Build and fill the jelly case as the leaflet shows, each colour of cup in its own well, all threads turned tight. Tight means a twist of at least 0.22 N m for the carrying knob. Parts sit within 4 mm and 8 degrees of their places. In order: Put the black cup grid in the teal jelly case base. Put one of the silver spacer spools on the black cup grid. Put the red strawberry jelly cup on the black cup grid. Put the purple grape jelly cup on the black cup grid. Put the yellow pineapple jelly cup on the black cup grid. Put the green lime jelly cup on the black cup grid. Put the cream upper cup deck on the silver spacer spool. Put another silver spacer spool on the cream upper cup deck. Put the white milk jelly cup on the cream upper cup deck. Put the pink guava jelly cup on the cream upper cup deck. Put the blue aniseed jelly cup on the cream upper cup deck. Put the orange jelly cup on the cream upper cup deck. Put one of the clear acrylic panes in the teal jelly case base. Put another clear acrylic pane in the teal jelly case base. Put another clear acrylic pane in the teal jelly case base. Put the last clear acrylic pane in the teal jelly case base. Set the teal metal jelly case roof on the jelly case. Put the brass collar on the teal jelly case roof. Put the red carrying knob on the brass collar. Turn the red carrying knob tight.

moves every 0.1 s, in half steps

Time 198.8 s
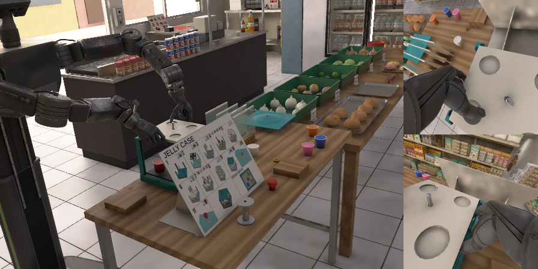C521 R448647597528589535580499440040t512503604i513576605m505536562r492534555l482533550e381587533 L468642631460588474418453467041t513498605i512424605m505463562r492466555l482467550e419562688

R498576504e493544524 L492576494
R498578504t504500500e493544526 L494580494
R498574504e491542526 L494576494
R498564504e491540526 L494564494
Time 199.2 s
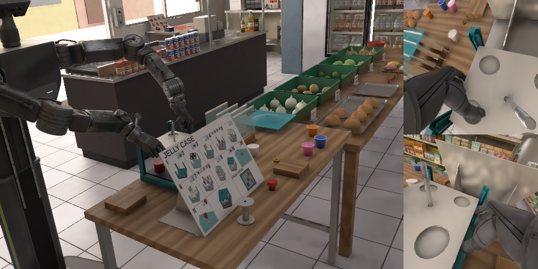C521 R448659597528590535580498440041t512503604i513577605m505536562r492534555l482533550e379594536 L468654631459588474418453467042t513498605i512423605m505463562r492466555l482467550e420569685

R498546504e493528522 L492546494i502510502
R498530504e497518518 L492530494
hold
Ri503497501
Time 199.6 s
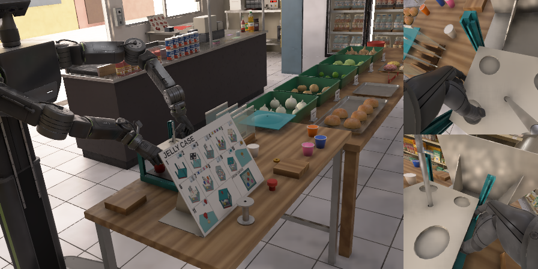C521 R448667597528590535580498440041t513503604i513577605m505536562r492534555l482533550e378598538 L468662631460588474418453467043t513498605i512422606m505463562r492466555l482467550e421572683

L494500494i503512501
hold
Ri503498500
Rt504501500
R496496502t503498500i503501500 L494496496t500503500i503508501
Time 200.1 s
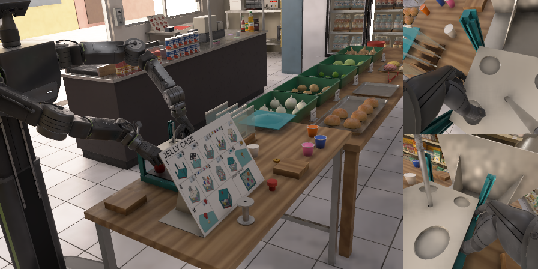C521 R448667597528590535580498440041t513503604i513576605m505536562r492534555l482533550e378598538 L468662631460588474418453467042t513498605i512423606m505463562r492466555l482467550e421572683

R494496498i503502500 L498498500i503507501
R490494492t503497500i503502501 L502496504
R487494487i502502501 L506496510i502506501
R487486483 L507486512i501504501
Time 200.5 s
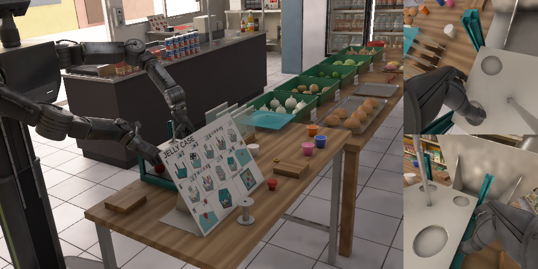C521 R447667596528589535580498440044t514501604i515579606m505536562r492534555l482533550e378598537 L468662632459588474418452468043t513501605i515427606m505463562r492466555l482467550e421572683

R487474483i500501500 L507474514i500501500
R489452483t499499500i499500499 L505452514i500498500
R491428486t498499500i498500499e505456466 L505426516i499497500e493464522
R491404482e508440460 L503402522i498494499e489452532
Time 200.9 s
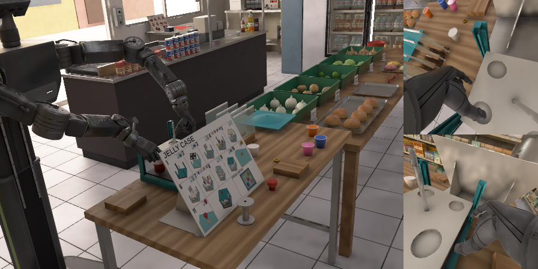C521 R445660593528589535580498440046t514500604i514579605m505536562r492534555l482533550e378594531 L470655635460588474418453468043t513501605i515426607m505463562r492466555l482467550e420569686

R491384478t498499500e506428456 L505382526i498495499e482448537
R491372474i499500500e502424452 L505374532e480450541
R491366472e498422454 L506368534e476452539
R489366471e494422456 L504378534e479458531
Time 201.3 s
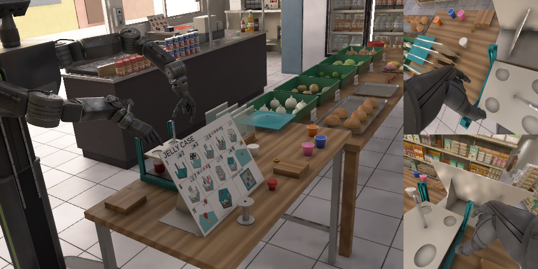C521 R444639589528589535580498440047t513498604i513580605m505536562r492534555l482533550e378581523 L472635640460588474418453468046t513501605i513421606m505463562r492466555l482467550e416560694

R489366470e494406464 L505390528i500499500
R489374471e493388472 L503420520e492478510
R491388476e491388482 L500454510
R493418482e490414490
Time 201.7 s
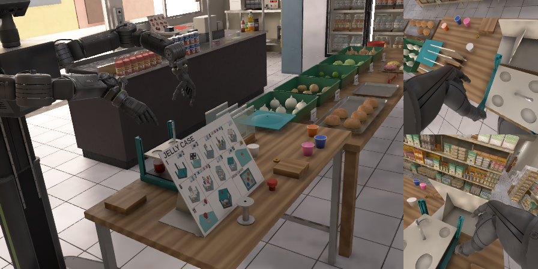C521 R443618584528589535580498440047t513498604i513580605m505536562r492534555l482533550e377564518 L473620644460588474418453468047t513501604i513420606m505463562r492466555l482467550e413555697

R494454490
R496480496
R498494498
hold
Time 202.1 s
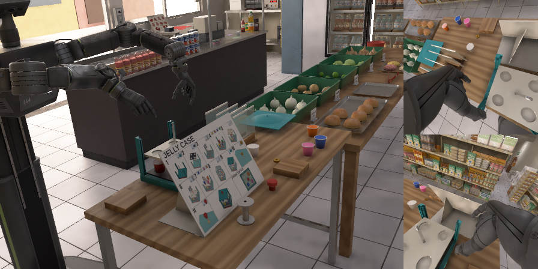C521 R443612583528589535580498440047t513498604i513580605m505536562r492534555l482533550e376558517 L473619645460588474418453468047t513501604i513420606m505463562r492466555l482467550e413555697

hold
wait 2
R496498498 L496496498
R494498496
L494496496
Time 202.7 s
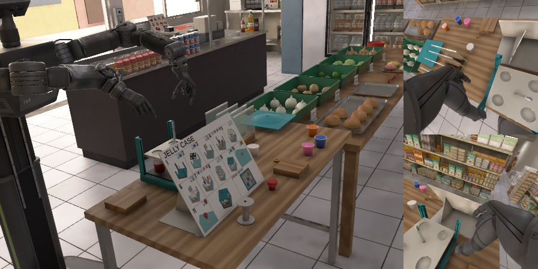C521 R443612583528589535580498440047t513498604i513580605m505536562r492534555l482533550e376558517 L472619645460588474418453468047t513501604i513420606m505463562r492466555l482467550e413555697

hold
L496498498
hold
hold
B500503497
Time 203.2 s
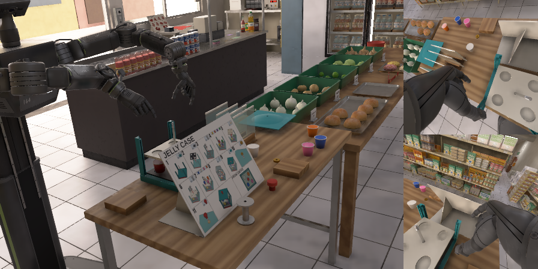C521 R442612583528589535580498440047t513498604i513580605m505536562r492534555l482533550e375558517 L472619644460588474418453468047t513501604i513420606m505463562r492466555l482467550e413555697

B501511489
B502522477
B503533465
B504543455
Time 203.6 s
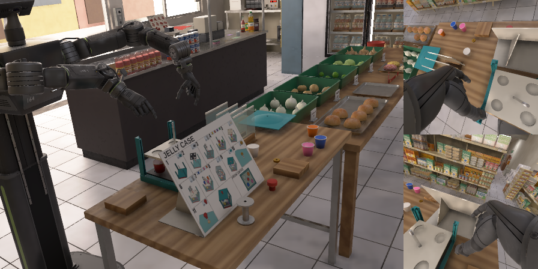C521 R444612581531589533575499434047t513498604i513580605m505536562r492534555l482533550e373558521 L479619640458588478415453475047t513501604i513420606m505463562r492466555l482467550e422555698

B506550448
B507553443
B507554442
B506553443
